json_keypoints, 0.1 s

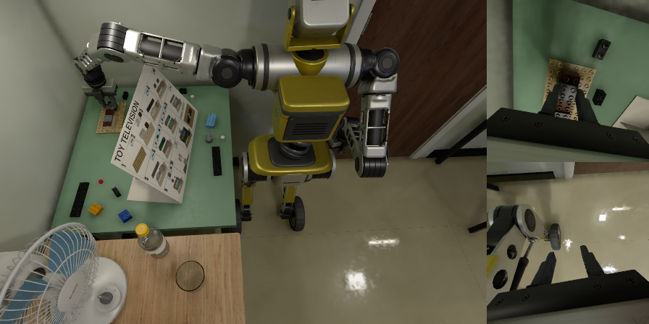R 89 -281 597, 0 0 -100, 18 -98 0, 48. L 229 693 805, 0 1 -100, 1 -100 -1, 31. Base. Camera -579 238 1677, 51 -7 -86, -7 -100 4
{"right": {"points": [89.5, -281.7, 716.7, 83.1, -248.0, 596.9, 95.4, -314.5, 596.6]}, "left": {"points": [228.5, 692.6, 924.7, 228.8, 667.9, 804.6, 228.4, 718.7, 804.9]}, "base": [0.0, 0.0, 0.000]}

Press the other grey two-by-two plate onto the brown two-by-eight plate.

{"right": {"points": [89.8, -280.6, 717.6, 83.3, -247.3, 597.6, 95.5, -313.7, 597.5]}, "left": {"points": [227.4, 693.1, 920.7, 227.7, 683.0, 800.7, 227.5, 703.5, 800.8]}, "base": [0.1, 0.1, 0.000]}
